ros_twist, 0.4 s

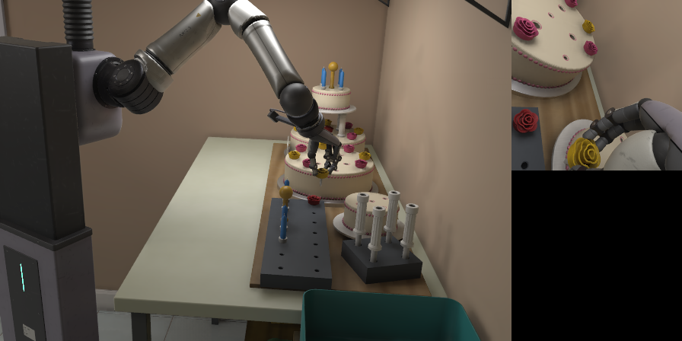R 275 -545 152, 0 0 -100, 91 -41 0, 24, tips 12 21 104, 20 57 105, 5 58 105, -9 35 48. Base. Camera -799 -1044 547, 80 51 -32, 54 -84 3

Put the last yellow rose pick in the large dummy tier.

twist: {linear: {x: 0.231, y: 0.046, z: 0.017}, angular: {x: 0.00, y: -0.01, z: 0.43}}
gripper: {position: 0.009}
thumb: {thumb_x: 0.000, thumb_y: 0.000, thumb_z: 0.000}
index: {index_x: 0.000, index_y: 0.000, index_z: 0.000}
middle: {middle_x: 0.000, middle_y: 0.000, middle_z: 0.000}
ring: {ring_x: 0.000, ring_y: 0.000, ring_z: 0.000}
cmd_vel: {linear: {x: 0.000, y: 0.000}, angular: {z: 0.000}}
